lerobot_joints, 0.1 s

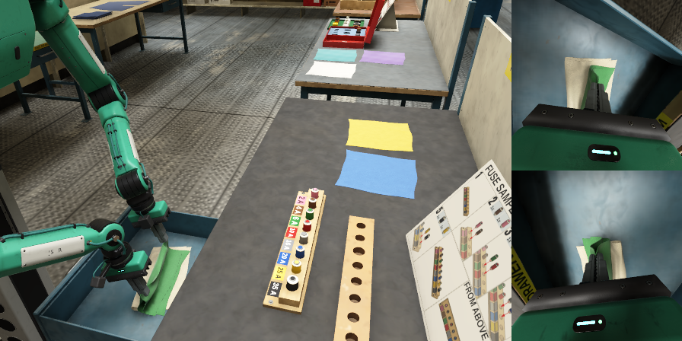R joints 15 22 -68 81 9 -59 -31, 418 -91 729, 28 3 -96, -95 -11 -28, 2. L joints 9 22 -62 86 3 -64 -21, 396 107 738, 28 3 -96, 95 10 29, 2. Torso joints 886. Base. Camera 866 -724 1555, -17 83 -54, 98 18 -3
{"right_j1.pos": 15.2, "right_j2.pos": 21.9, "right_j3.pos": -68.2, "right_j4.pos": 81.4, "right_j5.pos": 9.0, "right_j6.pos": -59.1, "right_j7.pos": -30.8, "right_grip.pos": 2, "left_j1.pos": 9.1, "left_j2.pos": 22.2, "left_j3.pos": -62.2, "left_j4.pos": 85.9, "left_j5.pos": 3.0, "left_j6.pos": -64.2, "left_j7.pos": -21.5, "left_grip.pos": 2, "t1.pos": 886.0, "forward.pos": 0.0, "left.pos": 0.0, "turn_left.pos": 0.0}

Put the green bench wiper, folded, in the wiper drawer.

{"right_j1.pos": 14.5, "right_j2.pos": 21.7, "right_j3.pos": -68.5, "right_j4.pos": 80.7, "right_j5.pos": 7.8, "right_j6.pos": -58.3, "right_j7.pos": -30.1, "right_grip.pos": 1, "left_j1.pos": 8.1, "left_j2.pos": 22.1, "left_j3.pos": -62.4, "left_j4.pos": 85.1, "left_j5.pos": 1.7, "left_j6.pos": -62.9, "left_j7.pos": -20.5, "left_grip.pos": 0, "t1.pos": 886.0, "forward.pos": 0.0, "left.pos": -0.1, "turn_left.pos": 0.0}
